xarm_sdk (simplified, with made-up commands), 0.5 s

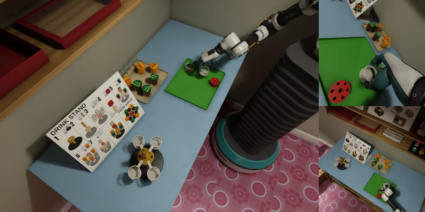R 363 -399 898, 0 0 -100, 89 -46 0, 48, tips 15 14 124, 24 77 125, 6 77 125, -10 42 57, -22 41 51. Base. Camera 1019 164 1745, -27 -46 -84, -87 50 0
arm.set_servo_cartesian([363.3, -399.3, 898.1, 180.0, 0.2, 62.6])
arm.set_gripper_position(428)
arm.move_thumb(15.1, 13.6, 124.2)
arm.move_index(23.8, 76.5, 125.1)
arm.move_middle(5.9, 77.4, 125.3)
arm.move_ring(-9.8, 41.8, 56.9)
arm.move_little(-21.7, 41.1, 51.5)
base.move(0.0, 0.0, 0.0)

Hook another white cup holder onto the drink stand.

arm.set_servo_cartesian([389.2, -350.1, 929.5, 180.3, 0.2, 84.3])
arm.set_gripper_position(295)
arm.move_thumb(17.1, 35.6, 120.2)
arm.move_index(22.7, 65.5, 123.4)
arm.move_middle(5.8, 65.5, 122.4)
arm.move_ring(-9.8, 42.9, 55.7)
arm.move_little(-21.2, 40.5, 52.0)
